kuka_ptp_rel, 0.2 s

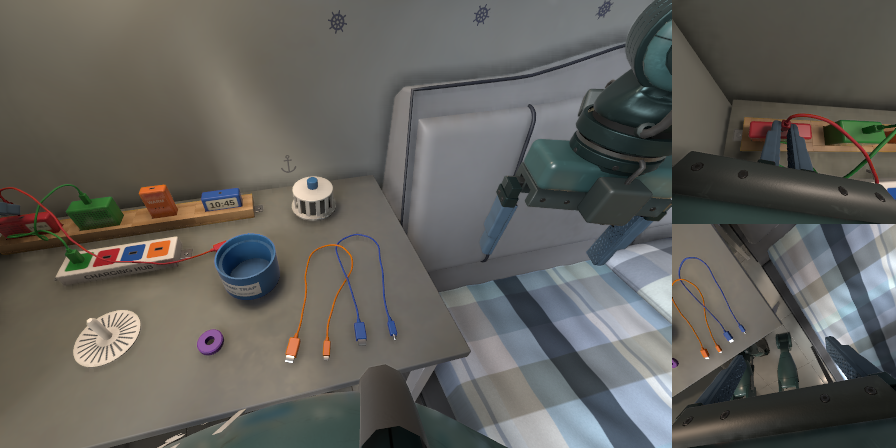R joints 109 52 -90 120 -73 97 -111, 369 -193 996, 0 0 -100, 0 -100 0, 110. L joints 67 88 -82 61 -63 37 152, 465 718 861, 66 12 -74, 19 -98 1, 10. Torso joints 321. Base. Camera 111 11 1253, 71 10 -69, 14 -99 0

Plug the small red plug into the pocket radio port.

L: PTP_REL {A1 -0.79, A2 -0.50, A3 -0.28, A4 -0.86, A5 2.01, A6 -0.46, A7 -1.39}
L: GRIP(0.0)
